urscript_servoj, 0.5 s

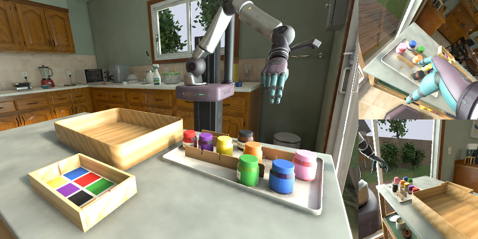R joints -96 35 -30 95 -27 45 90, 302 464 184, 0 0 -100, 100 0 0, 96, tips 15 -12 123, 24 105 124, 6 106 125, -10 40 67, -22 39 60. Torso joints 706. Base. Camera 1013 546 298, -78 -56 -27, -57 82 -5
servoj([-1.6729, 0.6072, -0.5197, 1.6544, -0.4639, 0.7886, 1.5690])
rq_move(0)
set_thumb([0.015, -0.012, 0.123])
set_index([0.024, 0.105, 0.124])
set_middle([0.006, 0.106, 0.125])
set_ring([-0.010, 0.040, 0.067])
set_little([-0.022, 0.039, 0.060])
set_torso([0.706])
set_base([0.000, 0.000, 0.0000])

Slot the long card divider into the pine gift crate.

servoj([-1.6711, 0.5913, -0.5167, 1.6481, -0.4658, 0.8072, 1.5590])
set_middle([0.005, 0.106, 0.125])
set_little([-0.021, 0.039, 0.060])
set_torso([0.660])
